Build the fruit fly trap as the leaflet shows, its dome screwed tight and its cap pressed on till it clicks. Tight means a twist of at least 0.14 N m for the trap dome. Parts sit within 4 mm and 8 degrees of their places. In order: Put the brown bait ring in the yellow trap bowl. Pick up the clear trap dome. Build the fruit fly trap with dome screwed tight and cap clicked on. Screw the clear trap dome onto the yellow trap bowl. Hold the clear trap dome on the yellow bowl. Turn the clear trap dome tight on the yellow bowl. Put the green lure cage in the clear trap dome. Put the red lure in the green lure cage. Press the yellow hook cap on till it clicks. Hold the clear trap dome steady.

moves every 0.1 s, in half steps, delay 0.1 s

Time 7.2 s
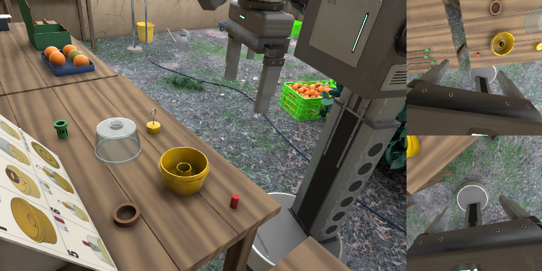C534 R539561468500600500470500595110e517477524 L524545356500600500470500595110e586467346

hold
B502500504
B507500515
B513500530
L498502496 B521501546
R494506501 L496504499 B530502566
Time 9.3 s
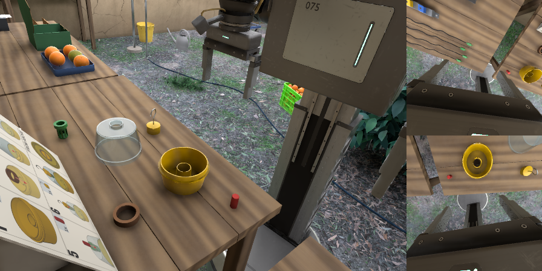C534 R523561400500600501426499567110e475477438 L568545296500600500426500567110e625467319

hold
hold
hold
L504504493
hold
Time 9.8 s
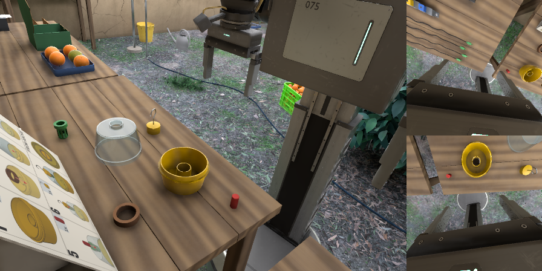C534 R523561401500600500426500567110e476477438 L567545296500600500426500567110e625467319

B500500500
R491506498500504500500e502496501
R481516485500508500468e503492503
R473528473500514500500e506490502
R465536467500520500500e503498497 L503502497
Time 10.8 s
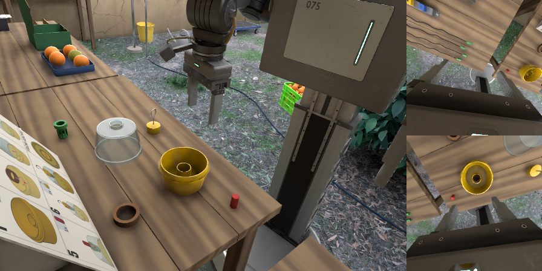C534 R506578386500600501451499587078e474486433 L567545297500600500426500567110e625468319

R438564444499536502500
R436564445497536500500
R435564444497536500500
R436564442499536502500
R436564442499536502500
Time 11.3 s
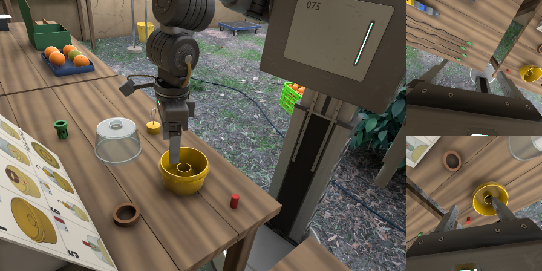C534 R488596371500600501483499599078e473500426 L567545297500600500426500567110e625467319

R437562441499534502500
R439562442500534500500
R445556450500532500500
R453548459499526502500
R465536467499520502500
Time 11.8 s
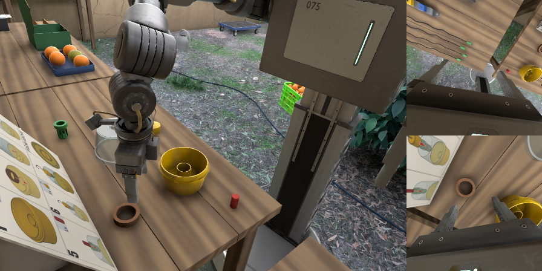C534 R475609359500600501508499600078e478515415 L567545297500600500426500567110e625467319

R476526475497514500500
R487514484497508500500
R494504495499504502500
hold
hold
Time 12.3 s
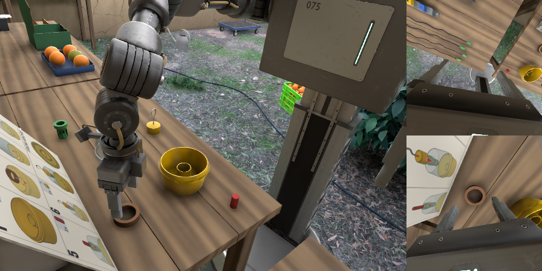C534 R471612356500600500515500599078e481519412 L567545297500600500426500567110e625467319

hold
R499516502
R497534503
R496550505
R497554503
R499548502
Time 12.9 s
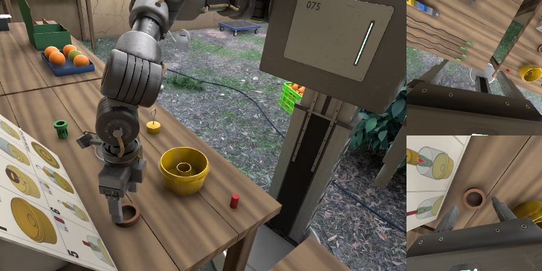C534 R471621356500600500515500599078e481525411 L567545297500600500426500567110e625467319

R500536500
R500520500
hold
hold
R502500501500500500475
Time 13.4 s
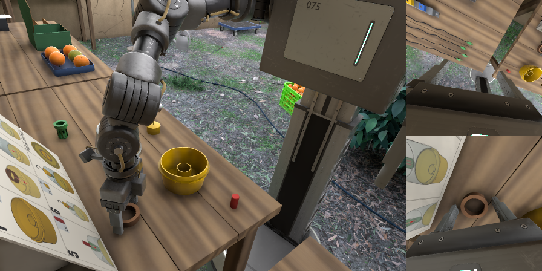C534 R471626356500600500515500599078e482528411 L567545297500600500426500567110e625467319

hold
hold
hold
hold
hold
R500486503500500500495
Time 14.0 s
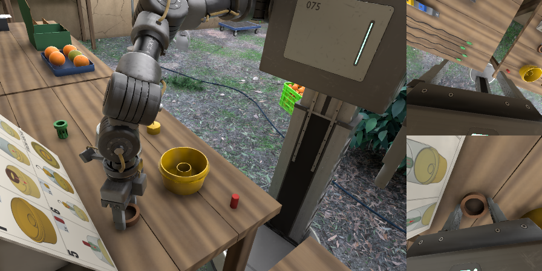C534 R471626356500600500515500599056e482528411 L567545297500600500426500567110e625467319

R502472504
R506456508
R516446515
R527436527
R535432539501500498500
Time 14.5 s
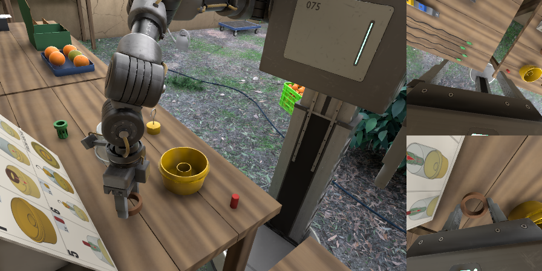C534 R474615360499600500515500599056e478519415 L567545297500600500426500567110e625468319

R545438550
R554450560
R562464569
R564476573
R564488573
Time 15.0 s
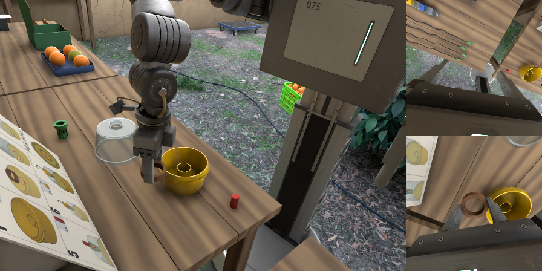C534 R487604375499600500515500599056e469509427 L567545297500600500426500567110e625468319

R562498569
R556506558
R544508547
R532510534e496502505
R519512524e499502502
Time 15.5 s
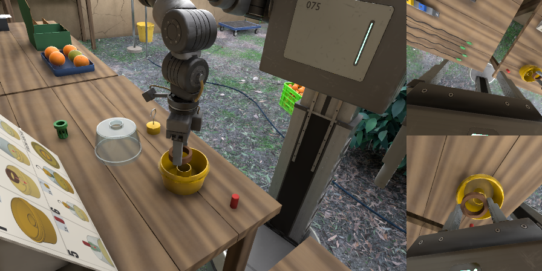C534 R500605389500600500515500599056e466510432 L567545297500600500426500567110e625467319

R511508512
R505504504
hold
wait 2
R500514500
R500528500
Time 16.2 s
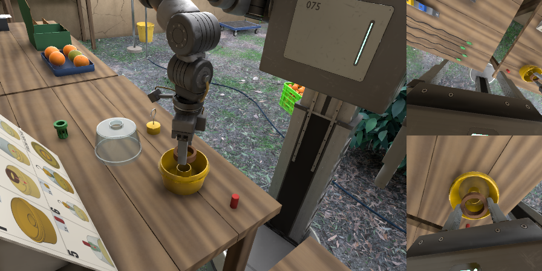C534 R501606390500600500515500599056e466511432 L567545297500600500426500567110e625467319

R500540500
R500540500
R500536500
R500530500
R500534500
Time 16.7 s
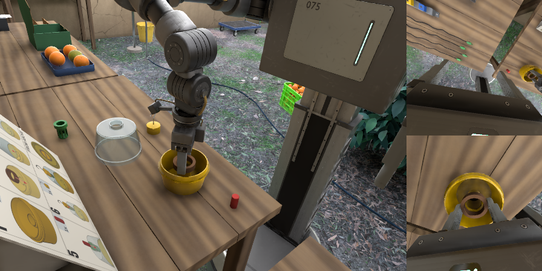C534 R501615390500600501515499599056e466518430 L567545297500600500426500567110e625467319

R500542500
R500544500
R500538500
R502522501
hold
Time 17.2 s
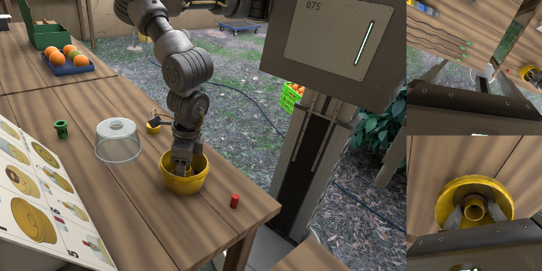C534 R501625390500600501515499599056e467525429 L567545297500600500426500567110e625467319

R500500500
hold
hold
R500500500500500500510
hold
hold
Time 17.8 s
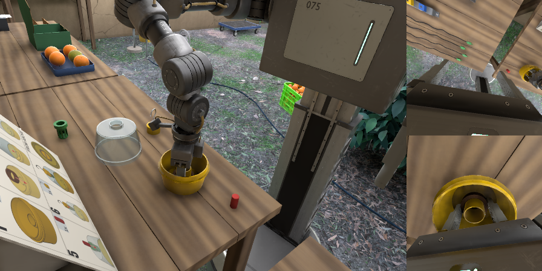C534 R501625389500600500515500599056e467525429 L567545297500600500426500567110e625467319

hold
R500492500
R500480500
R500460500
R502444501
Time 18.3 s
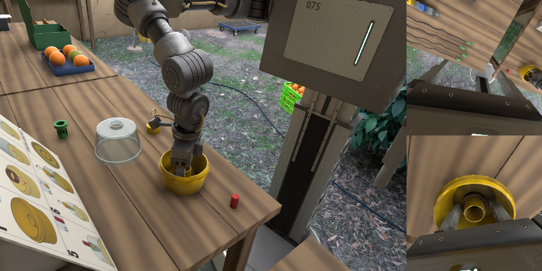C534 R501621389500600500515500599066e466522429 L567545297500600500426500567110e625467319

R499424502
R493408505500502500500
R485402509500506500500e494424529
R473406514500510500500e490428541
R458420523500516500492e487438551
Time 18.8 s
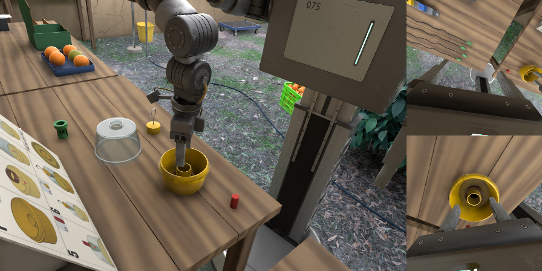C534 R498599391500600500518500598066e465506436 L567545297500600500426500567110e625467319

R443436531501522498500e486440561
R430456538501528498500e485452565
R419476542500532500500e479474573
R411492546500534500500
R405506549500536500500
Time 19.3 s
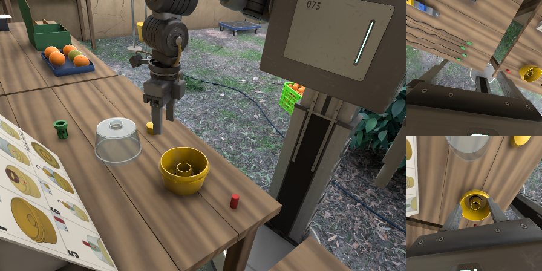C534 R480589400500600500542500591058e460497453 L567545297500600500426500567110e625467319

R405514549500536500500
R404520551502536501500
R412518544502534501500
R426514537500528500500
R442510530500522500500
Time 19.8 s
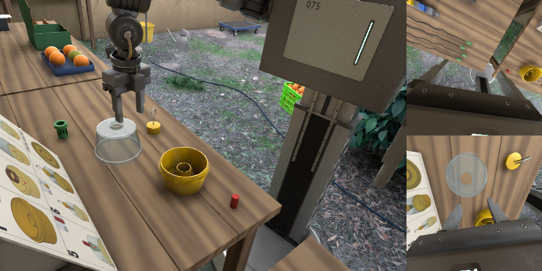C534 R459593411501600500565500576058e455502468 L567545297500600500426500567110e625467319

R457508524500518503500
R473506514500512503500e500498510
hold
R497500500
hold
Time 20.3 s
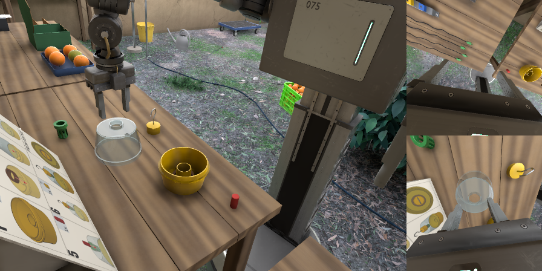C534 R452595415500600500573500569058e454503472 L567545297500600500426500567110e625467319

hold
hold
R500512500
R503524500
R503536500
R500540500
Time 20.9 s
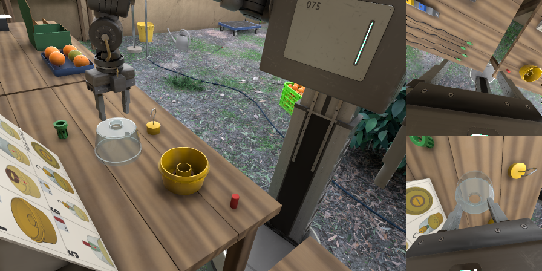C534 R452598415500600500573500569058e454505471 L567545297500600500426500567110e625467319

R500538500
R502530501
hold
R500504500
hold
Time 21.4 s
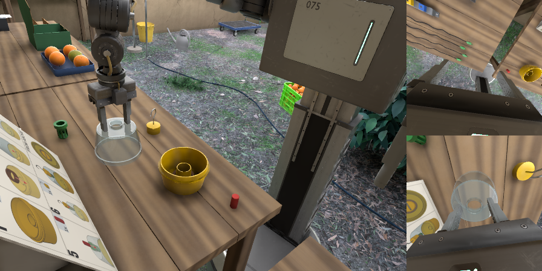C534 R452605415500600500573500569058e453509470 L567545297500600500426500567110e625467319

R500500500500500500469
hold
hold
hold
hold
hold
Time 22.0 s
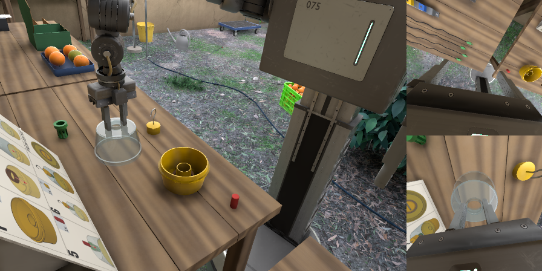C534 R452605415500600500572500569036e453509470 L567545297500600500426500567110e625467319

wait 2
R503484500
R507468498500502500500
R518450491500506500500
R530440486500510500500
R544432474500518500500
R559432468500524500500
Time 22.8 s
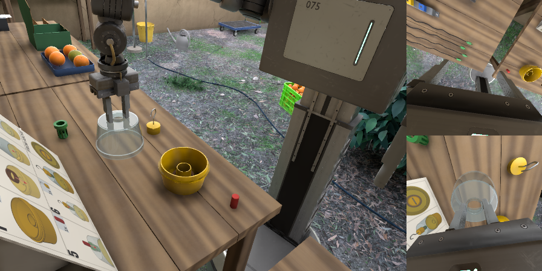C534 R456595413500600500576500565036e455502469 L567545297500600500426500567110e625467319

R577440460501530498500e520448460
R590454453501534498500e527444442
R599470449501536498500e529458430
R603480447500538500500e528476428
R603490447500540500500
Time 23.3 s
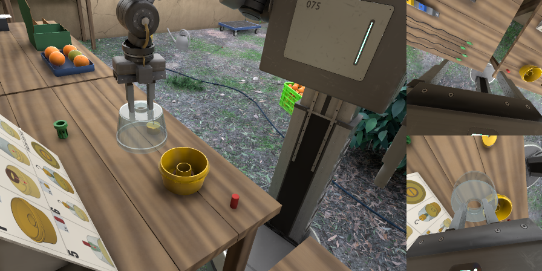C534 R477583402500600500591500541036e461492455 L567545297500600500426500567110e625467319

R597498450500538500500
R583504459498532499500
R566508466498526499500
R549510475498520499500
R532512483500514500500
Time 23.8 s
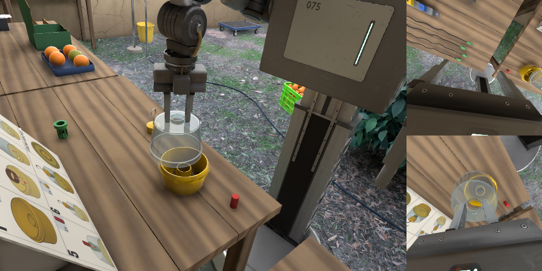C534 R498583391500600500599500514036e468492438 L567545297500600500426500567110e625467319

hold
R504502498
hold
hold
hold
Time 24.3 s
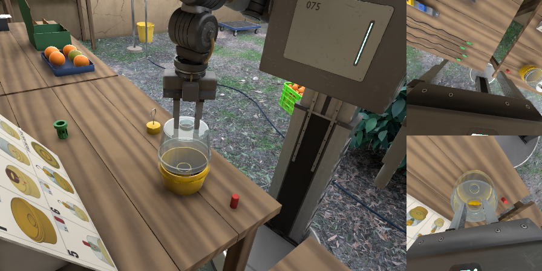C534 R501584390500600500600500510036e468493436 L567545297500600500426500567110e625467319

hold
R502510501
R502518504
R502524504
R500522500
R500526500
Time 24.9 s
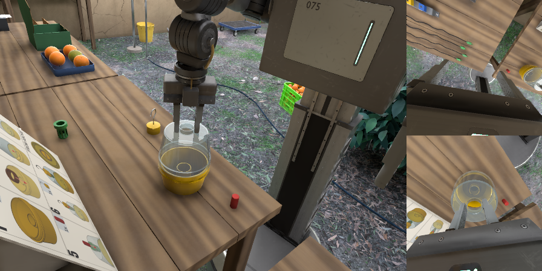C534 R501589390500600500600500510036e468496435 L567545297500600500426500567110e625468319

R500526500
R500528500e498514493
R499536502e500518490
R499538502
hold
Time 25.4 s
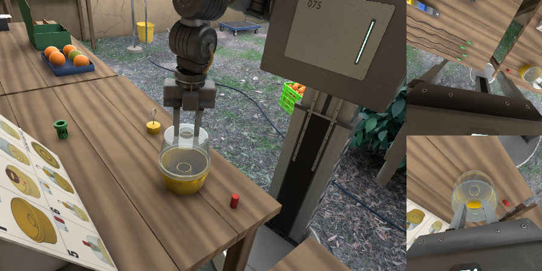C534 R501590390500600500600500510036e468497435 L568545297500600500426500567110e625467319

hold
hold
hold
R499538502501514498500
R499540502501532498500
R499540502501560498500
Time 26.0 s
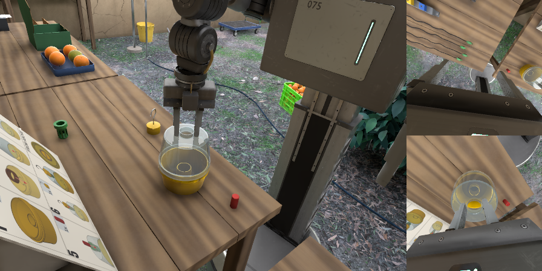C534 R501590390500600500600500504036e468497435 L568545297500600500426500567110e625468319

R499540502501584498500
R499540502501600498500
R499540502501604498500e496530492
R499540502501606498500e503510490
R495502496500462500500e500500500
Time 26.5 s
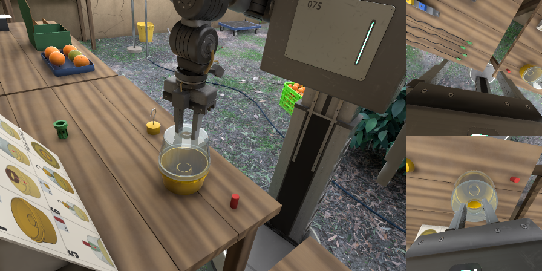C534 R501590390499600500574500433036e468498435 L568545297500600500426500567110e625468319

L494504495
hold
hold
R500502503500500500500 L503498503
R500504503500502500500
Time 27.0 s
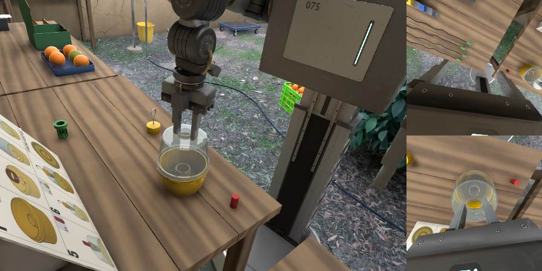C534 R501590389499600500589500454036e467499435 L567545297500600500426500567110e625467319

R500508500500514500500e505490497
R500514500500532500500e508488494
R500522500500560500500e502504494
R500530500501584498500e498520493
R499532502501604498500
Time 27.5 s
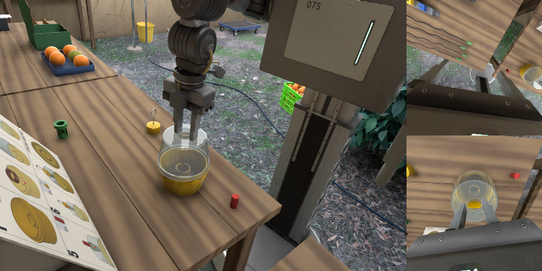C534 R501590389499600500572500430036e468497434 L567545297500600500426500567110e625468319

R499532502501610498500
R499532502501614498500e494530495
R499532502500614497500e498514496
R499532502500614497500e498514496
R500532503500614497500e494524498
